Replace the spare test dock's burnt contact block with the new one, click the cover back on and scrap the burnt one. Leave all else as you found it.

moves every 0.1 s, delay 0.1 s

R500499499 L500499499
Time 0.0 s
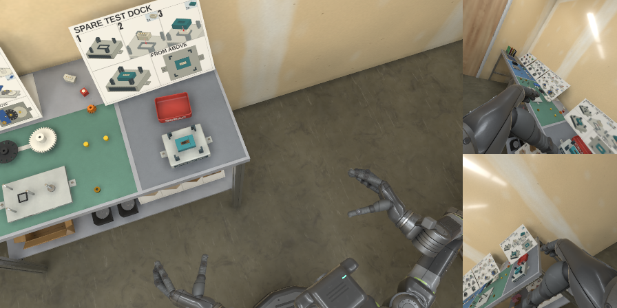C570 R586764316403521512513500599096t515488623i521606624m504606625r487607622l472604602e681812301 L473757269480528594598513517096t515512623i521394624m504394625r487393622l472396602e461768169

Rm500498500
Ri498500500m500481499r500489501l500498501
Ri496500500m500456485r500458494l502476507
Ri495500500m502444462r502436467l506446496
Rm502458456r503448447l507438468
Ri498500500m502481468r502475456l504461454
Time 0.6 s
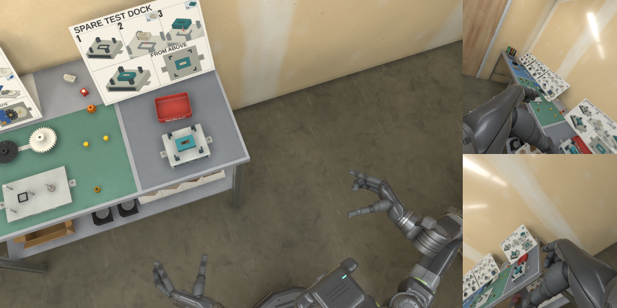C570 R586764316403521512513500599073t515488623i516605624m505548592r489543592l477551599e681812301 L472757269480528594598513517096t515512623i521394624m504394625r487393622l472396602e461768169

Rl502488462
Rm500499494l500500484
Rm500500495r500501495l501500495
Lm500502500
Li498500500m500519499r500511501l500502501
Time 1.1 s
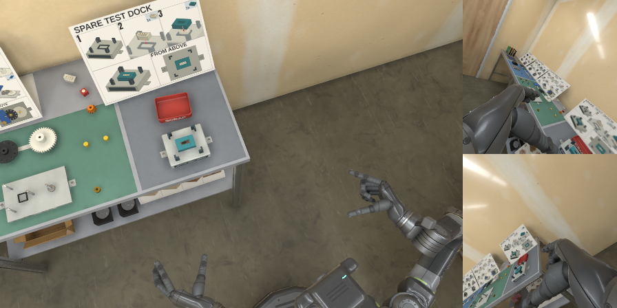C570 R586764316403521512513500599072t515488623i516605624m506543575r490540568l479538561e681812301 L472757269480528594598513517096t515512623i521394624m504394625r487393622l472396602e461768169

Rl500501499 Li496500500m500544485r500542494l502524507
Li495500500m502556462r502564467l506554496
Lm502542456r503552448l507562468
Li498500500m502519468r502525456l504539454
Ll502512462
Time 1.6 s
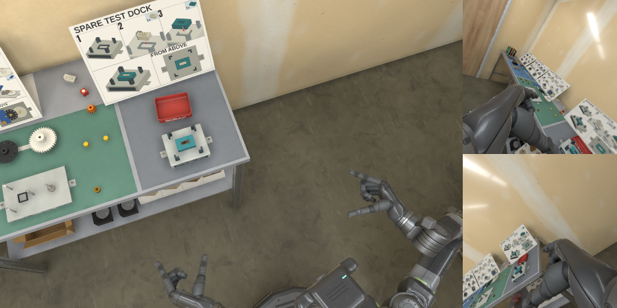C570 R586764316403521512513500599072t515488623i516605624m506543574r490540566l479539560e681812301 L472757269480528594598513517071t515512623i516396624m506456582r490460575l478462577e461768169

Lm500501494r500500495l500500484
Li500501500m500500495r500499495l501499494
L499501502498503500500t500499500i500501500
L497505506494508500500t500485504i500514504m500500497r500500496
L494512510488513499500t500498501i499502501m500500499r500500499
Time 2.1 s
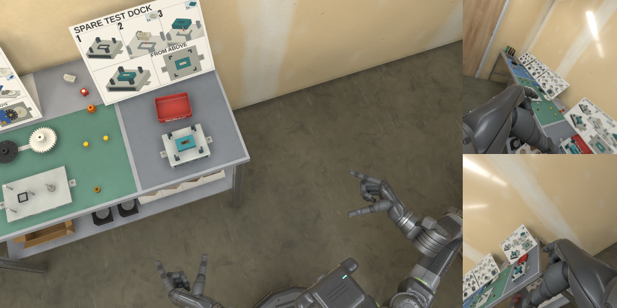C570 R586764316403521512513500599072t515488623i516605624m506543574r490540566l479539560e681812301 L472758271485531594598514511067t515509624i516398625m506457574r490460567l479461559e459770170

R500499499 L492518511483516498500t500499500
L492523511482520498500t500504499m500500501
L492528509484523498500
L492531508487525499500
L493531508491526500500
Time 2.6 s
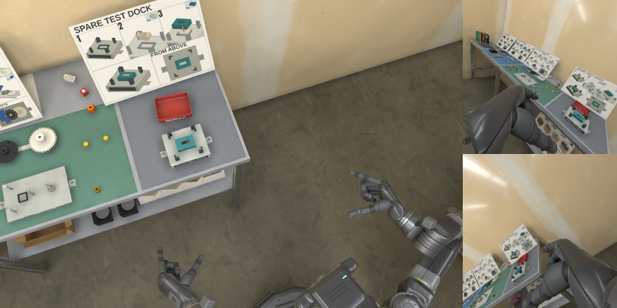C570 R586764316403521512513500599072t515488623i516605624m506543574r490540566l479539560e681812301 L469772276517556581596509473066t515508624i515398625m506457574r490460566l479461559e446792178

L495530509494526502500
L496531510496526502500e488582562
L497530509496522502500e499566548
L497527507497517501500e505548530
L499518504498510501500
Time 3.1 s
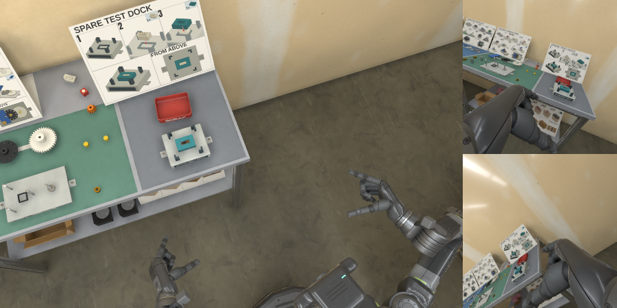C570 R586764316403521512513500599072t515488623i516605624m506543574r490540566l479539560e681812301 L468788280546562563577507437066t515508624i515398625m506457574r490460566l479461559e441828203

L500508502499504501500
hold
hold
hold
hold
hold
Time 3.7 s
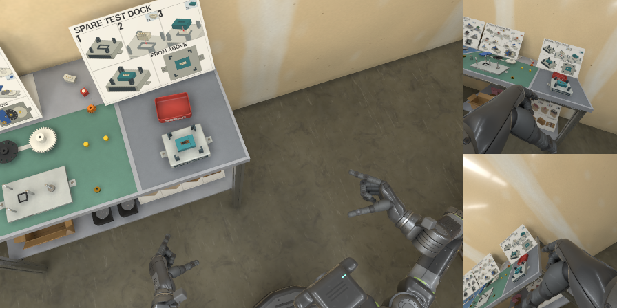C570 R586764316403521512513500599072t515488623i516605624m506543574r490540566l479539560e681812301 L468790281548563561575507434066t515508624i515398625m506457574r490460566l479461559e441831204

L501498498
hold
hold
L501498499
hold
hold
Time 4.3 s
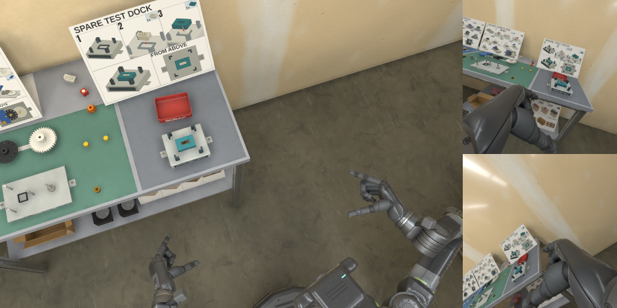C570 R586764316403521512513500599072t515488623i516605624m506543574r490540566l479539560e681812301 L468790280548563561575507434066t515508624i515398625m506457574r490460566l479461559e441831204

R501498499 L501498499
R501493497e501495497 L501493498e501494496
R502485496501500500500e502487493 L502485497e502485491
R502476494e504480489 L502476495501500501500e503477487
R502472496501500501500e504476488 L502472496e504471486
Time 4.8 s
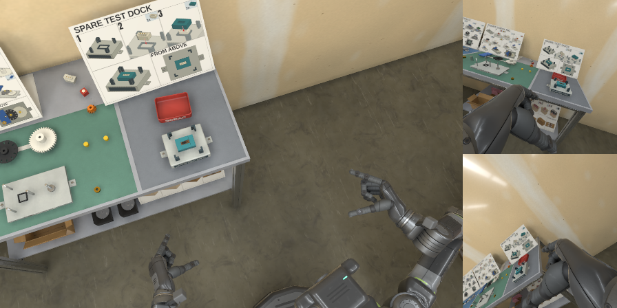C570 R586762315403521512512500599072t515488623i516605624m506543574r490540566l479539560e681809300 L468787280548563561575507434066t515508624i515398625m506457574r490460566l479461559e441827202

R501469498e502473489 L501469498501500500500e503465484
R501472500500500500500e502474490 L500471500e502466486
R501476500e501477491 L500475500e502471489
R501479500e502479490 L501479500e503476492
R501479500e502479490 L501480500e504477492
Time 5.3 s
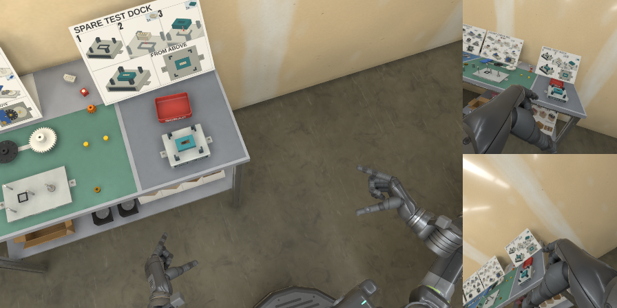C570 R586746314403520512512499599072t515488623i516605624m506543574r490540566l479539560e682794294 L468772279548563562574508434066t515508624i515398625m506457574r490460566l479461559e443809194

R501478500e502478490 L500478500e503474491
R500477500e501478491 L500477500e503473491
R500479500e502478491 L501478500e503474492
R500479500e502478491 L501479500e503474493
R501481501e501480492 L500481500499500500500e502475493
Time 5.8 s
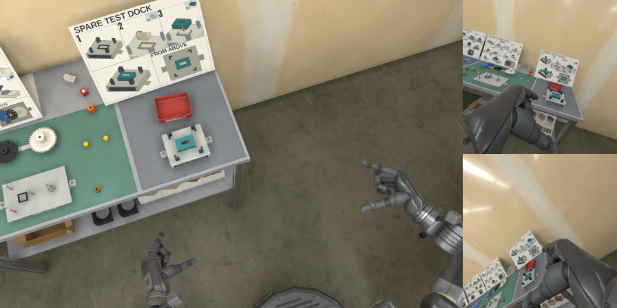C570 R586737314403520512512499599072t515488623i516605624m506543574r490540566l479539560e683786290 L468762279548562562574508434066t515508624i515398625m506457574r490460566l479461559e444799191

R501482502499500500500e500481493 L500481501e502476493
R500485502e502483492 L500484501e503479493
R500490502e503486491 L500490501e503485494
R501497501e502494494 L500497501499500500500
hold
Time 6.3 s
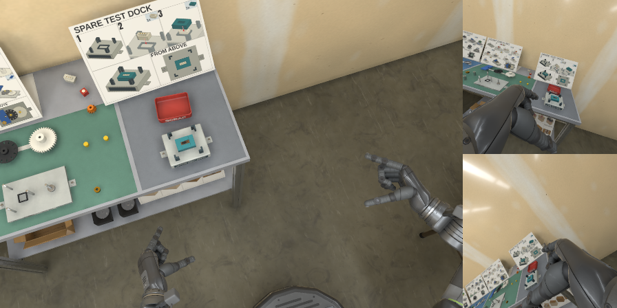C570 R586729315403520512512500599072t515488623i516605624m506543574r490540566l479539560e684777286 L468754280548563561574508434066t515508624i515398625m506457574r490460566l479461559e445788187

hold
R500498500
R500498500500500500500
L501498499
B503503501
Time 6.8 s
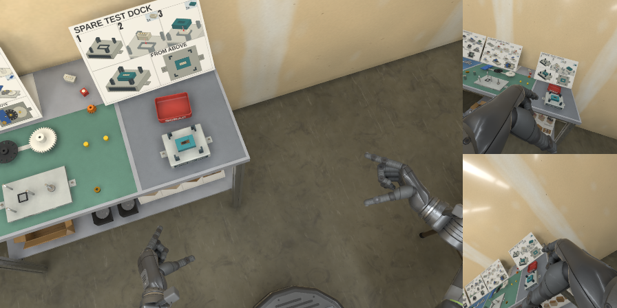C570 R586729316403521512512500599072t515488623i516605624m506543574r490540566l479539560e684777285 L468755280548564560574507434066t515508624i515398625m506457574r490460566l479461559e445787187

B509511503
B516521506
B524530509
B531538512
B536545514
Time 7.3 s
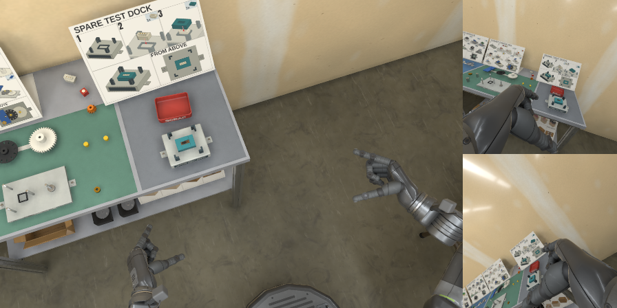C570 R573729320403520510510500599072t515488623i516605624m506543574r490540566l479539560e668777294 L456754282546564562576507435066t515508624i515398625m506457574r490460566l479461559e432787189

B539550515
B542553515
B542553515
R499499499 B539550515
B536546514
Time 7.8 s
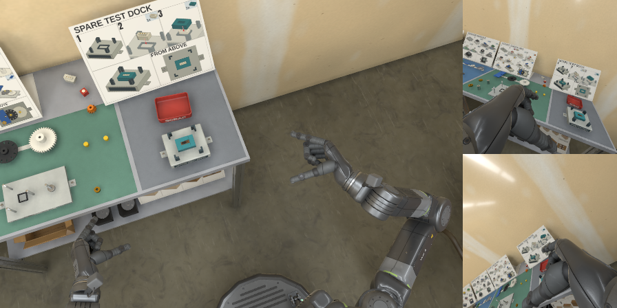C570 R534729332402521505505500600072t515488623i516605624m506543574r490540566l479539560e631777310 L419755288543564564579507439066t515508624i515398625m506457574r490460566l479461559e401787193

B532539512
B526531510
B518522507
B510513504
hold
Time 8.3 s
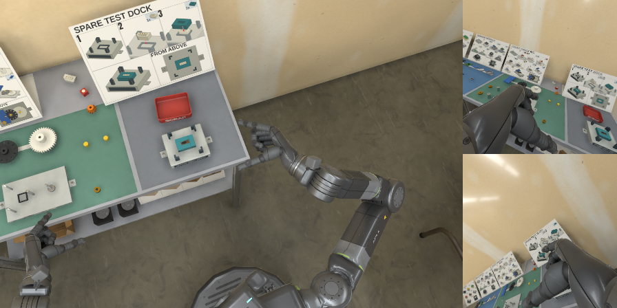C570 R508729339402521501501500600072t515488623i516605624m506543574r490540566l479539560e610777319 L395755290541564565581507442066t515508624i515398625m506457574r490460566l479461559e383787195

hold
hold
hold
hold
hold
